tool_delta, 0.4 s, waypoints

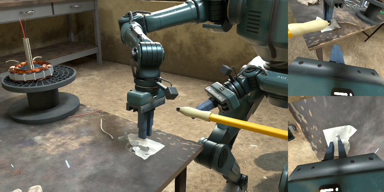R -6 391 691, -7 99 -8, -58 -10 -81, 14. L 139 386 788, -87 44 -22, -24 1 97, 0. Camera 432, -1 38 92, 100 2 0

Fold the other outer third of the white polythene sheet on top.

R500496527500500500500 L500500500500500500501
